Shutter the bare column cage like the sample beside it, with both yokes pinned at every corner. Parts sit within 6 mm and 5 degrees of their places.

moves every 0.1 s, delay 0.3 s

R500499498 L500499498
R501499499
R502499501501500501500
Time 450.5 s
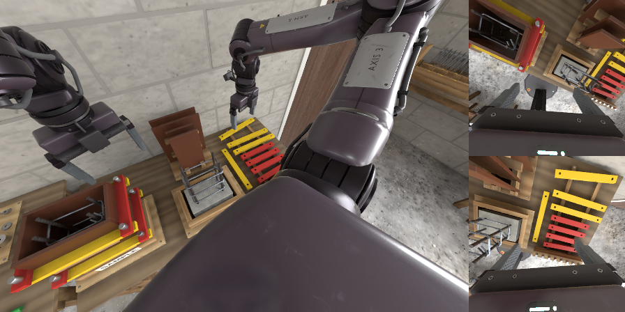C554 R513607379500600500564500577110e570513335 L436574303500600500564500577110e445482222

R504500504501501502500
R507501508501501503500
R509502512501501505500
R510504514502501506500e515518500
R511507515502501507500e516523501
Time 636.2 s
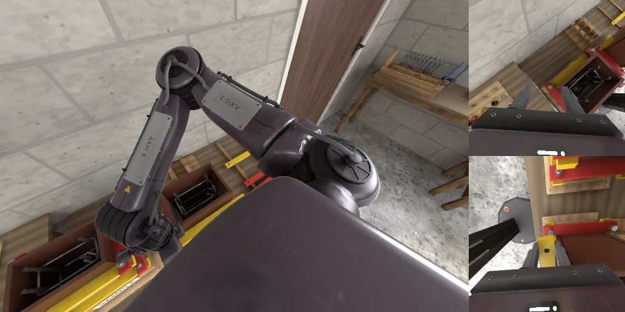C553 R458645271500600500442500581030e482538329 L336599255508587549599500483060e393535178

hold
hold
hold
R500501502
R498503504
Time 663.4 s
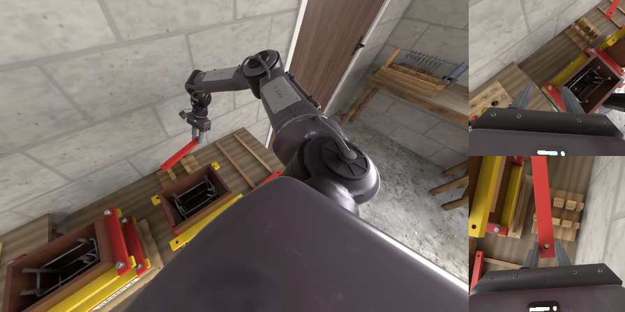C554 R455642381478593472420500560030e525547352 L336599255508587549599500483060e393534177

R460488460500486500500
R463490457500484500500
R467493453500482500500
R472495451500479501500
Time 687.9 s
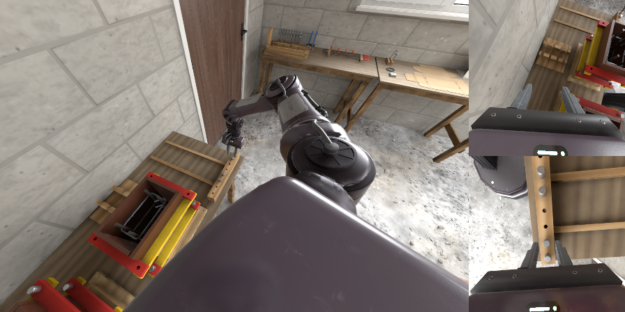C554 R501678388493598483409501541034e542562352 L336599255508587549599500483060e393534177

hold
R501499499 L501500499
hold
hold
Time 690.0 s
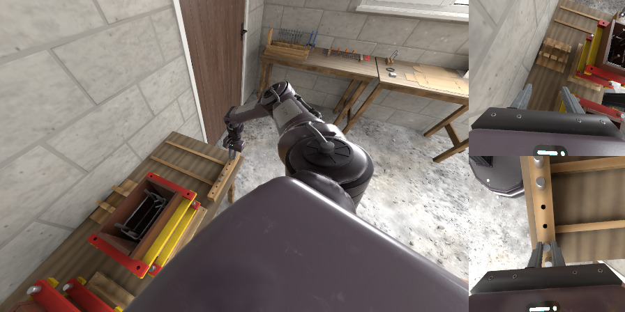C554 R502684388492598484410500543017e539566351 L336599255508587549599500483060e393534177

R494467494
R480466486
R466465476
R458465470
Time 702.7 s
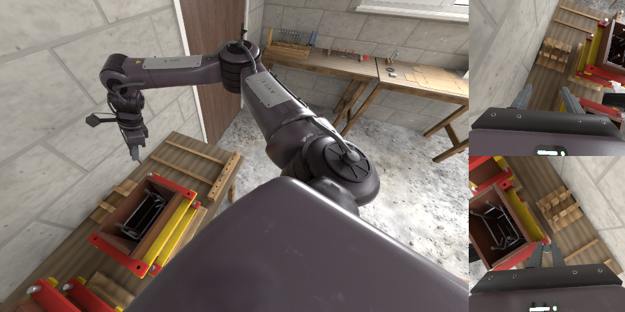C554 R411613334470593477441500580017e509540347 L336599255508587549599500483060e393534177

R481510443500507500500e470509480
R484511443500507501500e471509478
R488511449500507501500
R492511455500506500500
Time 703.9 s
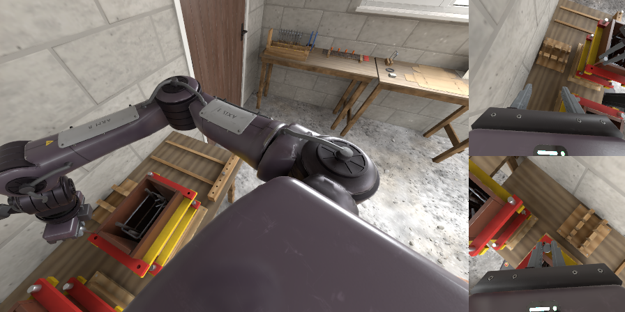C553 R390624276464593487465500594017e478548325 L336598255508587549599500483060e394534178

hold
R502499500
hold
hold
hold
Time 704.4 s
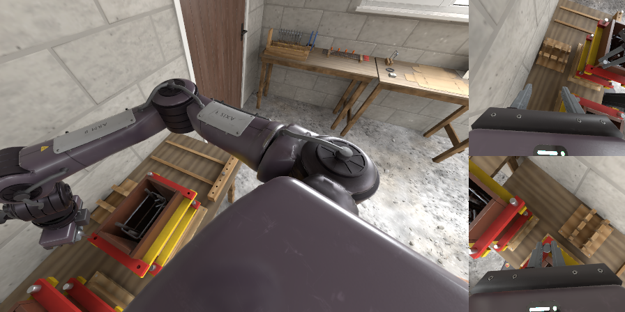C553 R390624274465593487465500594017e477549323 L336598255508587549599500483060e393534178

hold
R503499501
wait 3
R502504500
R503510501
R502511501
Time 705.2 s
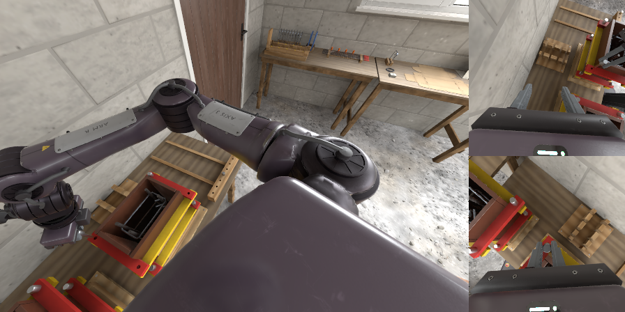C553 R390624274465593487465500594017e477549323 L336598255508587549599500483060e393534178

R502510501
R502509500
R502508500
R501507500e496501495
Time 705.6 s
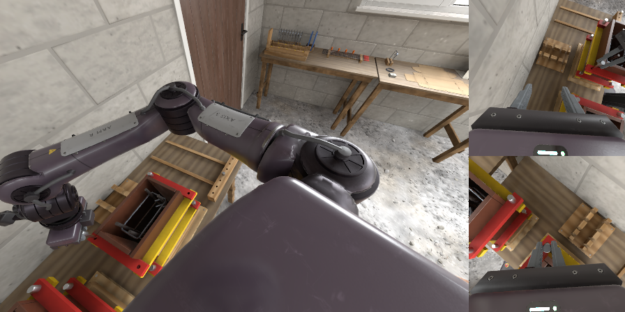C553 R390628275465593487465500594017e477551323 L336598255508587549599500483060e393534178

R501507500
R502507500
R502508500
R502510501
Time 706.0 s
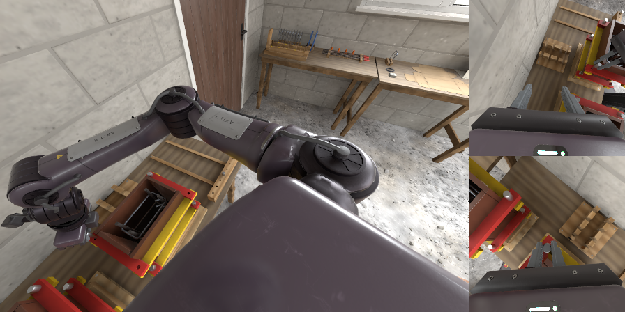C553 R390632275465593487465500594017e477552323 L336598255508587549599500483060e393534178

R502511500
R502508500
R502505500
hold
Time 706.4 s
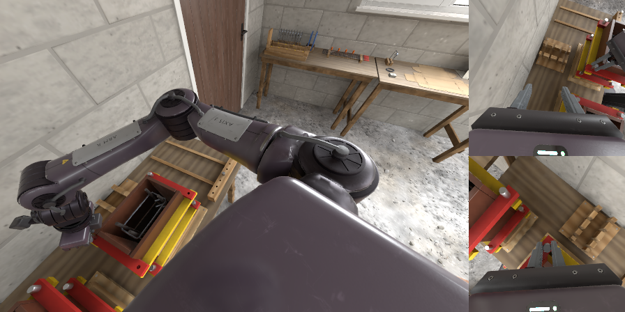C553 R390636275465593487466500594017e477554322 L336598255508587549599500483060e393534178

hold
hold
hold
hold
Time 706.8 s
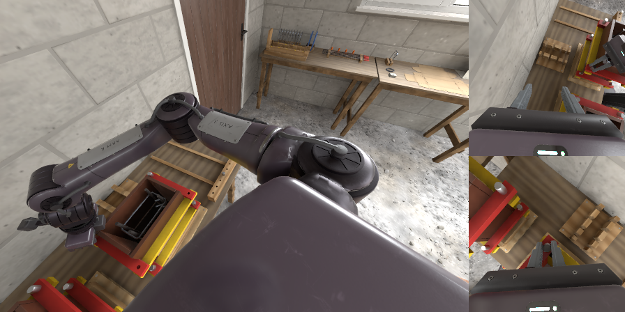C553 R390639275465593487465500594017e477556322 L336598255508587549599500483060e393534178

R502499500500500500510
hold
hold
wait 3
R500494500
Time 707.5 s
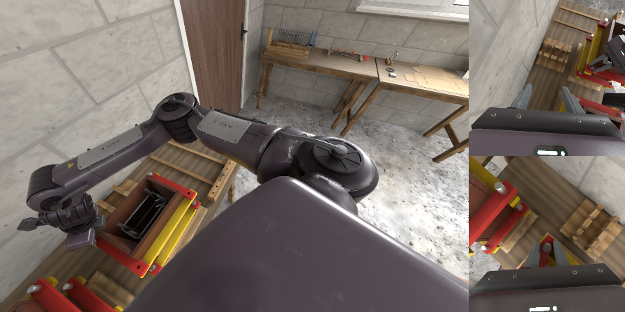C553 R390639275465593487465500594027e476556322 L336598255508587549599500483060e393534178

R497484500
R496477507500501500500
R498477519500502500500
R501480530500502500507
R505485539500503499500
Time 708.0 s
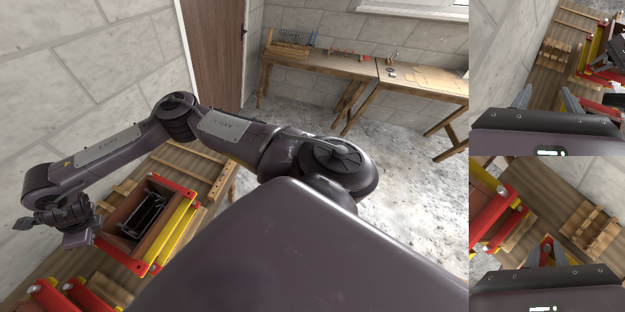C553 R389636275465593487465500594027e476555321 L336598255508587549599500483060e393534177

R507488547500504499500e513491516
R511490554500504499500e516490520
R514491558500504499500
R517494558500504499500
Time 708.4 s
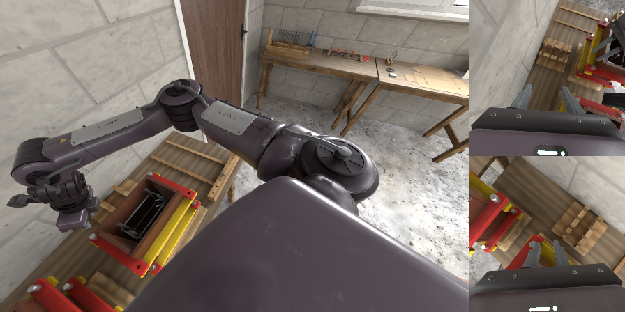C553 R389628287465593489469500595027e480550327 L336598255508587549599500483060e393534178

R521497558500504499500
R525499557501504499500
R529501554501504498500e524497517
R533504551501504498500e526497516
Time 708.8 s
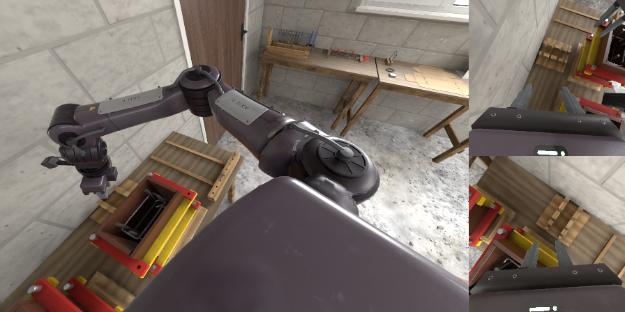C553 R394625311466593491475501597034e489548336 L336599255508587549599500483060e393534177

R537508549500504498500e528501516
R540511546500503498500e529503513
R543514543501503498500
R545516540501504497500
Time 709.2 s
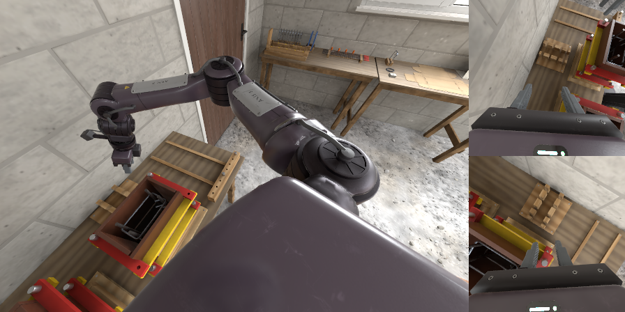C554 R406625335467594494481500598034e502546345 L336599255508587549599500483060e393534177

R547518537500504497500
R548521534500503498500
R548523531500503498500e529506505
R549523530500503497500e525503503
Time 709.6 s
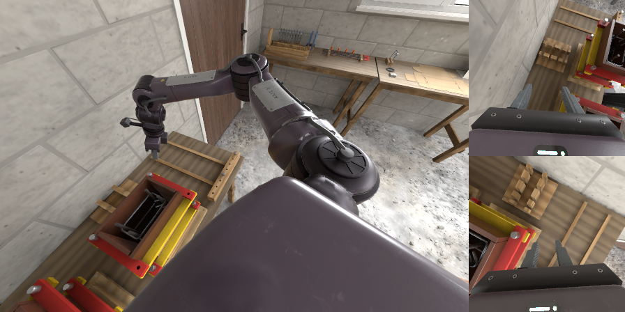C554 R424631355470595496486500599034e517548351 L336599255508587549599500483060e393534177

R549524528501503497500
R549526526501503498500
R550528525500503498500
R549527524500503498500
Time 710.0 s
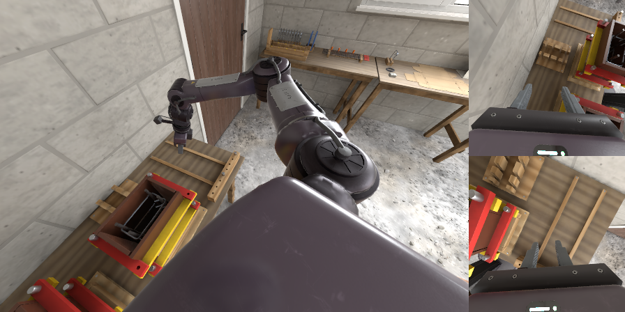C554 R445642369474597497491501600034e532551353 L336599255508587549599500483060e393534177

R550528523500503498500
R550528522500503498500
R550529521501503498500
R549529520501503498500e509506498
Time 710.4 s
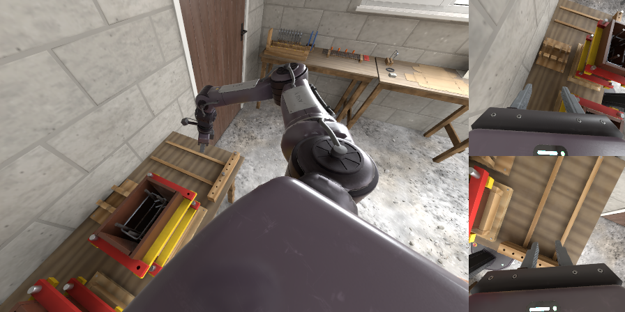C554 R466654381477597498495501600034e544554353 L336599255508587549599500483060e393534177

R547528519500503498500
R543525518500503498500
R535521513
R524513509500502499500
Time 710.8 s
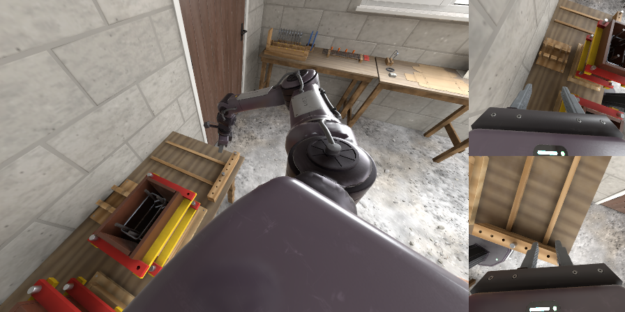C554 R488667390480598500500500600034e552558351 L335599255508587549599500483060e393534177

R515507505
R509504503
R506503501
hold
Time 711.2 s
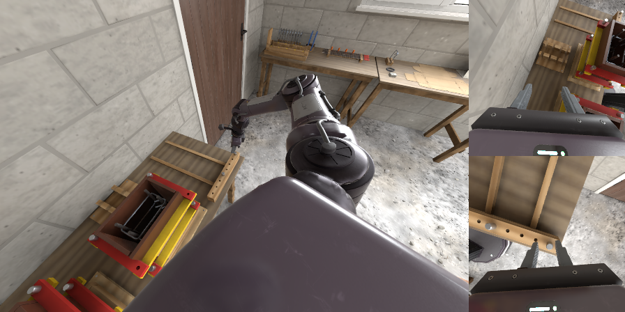C554 R503677397483598500503501600034e553561350 L335599255508587549599500483060e392534177

hold
hold
hold
hold
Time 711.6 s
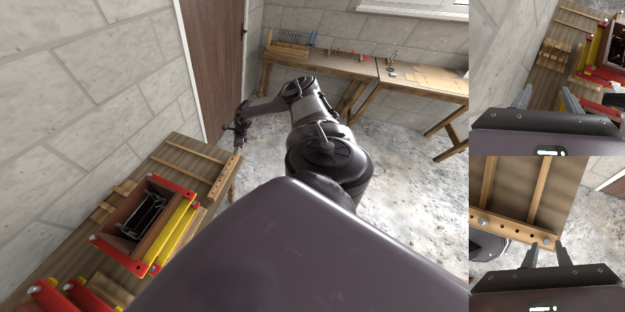C554 R506678398483598500504501600034e553562350 L335599255508587549599500483060e393534177

hold
hold
R499499498
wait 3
R500507498501500500500
R500516497
R500518498
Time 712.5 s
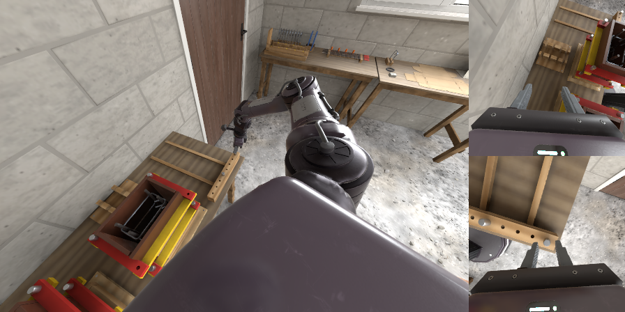C554 R505678398483598500504501600034e553562350 L335599255508587549599500483060e393534177

R501515499
R501511499
R501508499500500500466
hold
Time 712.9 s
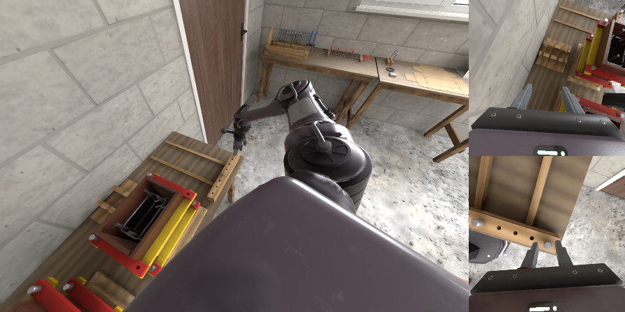C554 R505684397483599501504500600034e551565350 L335599255508587549599500483060e392534177

hold
R501499499
hold
hold
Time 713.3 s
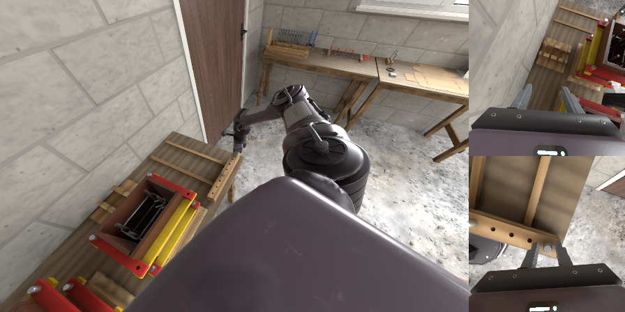C554 R505688397483598500504500600034e549567350 L335599255508587549599500483060e393534177

R501497499
R501489499
R501479499
R500473499
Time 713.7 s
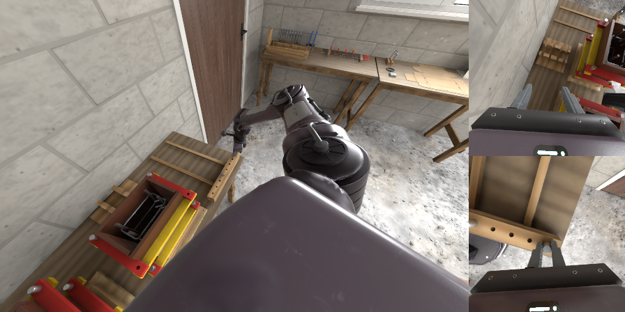C554 R505688397483599501504500600017e549567350 L335599255508587549599500483060e393534177

R501471498e509482501
R500469497e510482500
R497468493
R489466480500498500500
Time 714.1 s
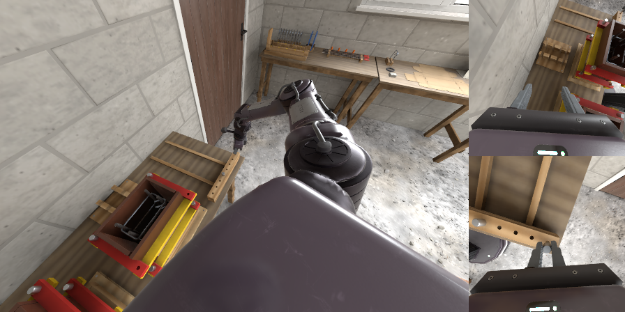C554 R505681397483599501504500600017e553563350 L336599255508587549599500483060e393534177

R482465466500495500500
R478465457500494500500
R475466453500494500500
R475467452500494500500
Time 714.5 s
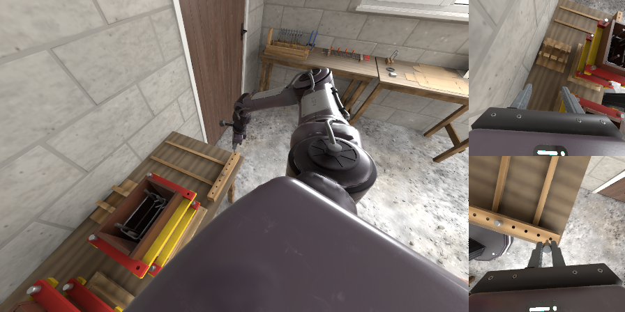C554 R503667393483598501503500600017e560555349 L335599255508587549599500483060e392534177

R475468453499494500500
R475469453499494500500
R474469452500493500500e489493505
R474470451500493500500e484492507
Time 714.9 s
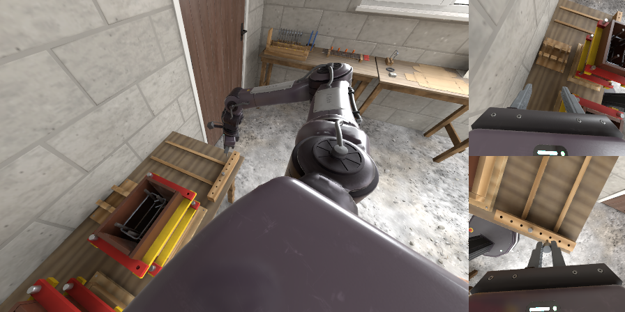C554 R492652374483598500494499600017e567551347 L335599255508587549599500483060e392534177

R475471451499494500500e480494508
R475472450499494500500e475495509
R474474451499493500500e467492509
R474479452500493500500e462491509
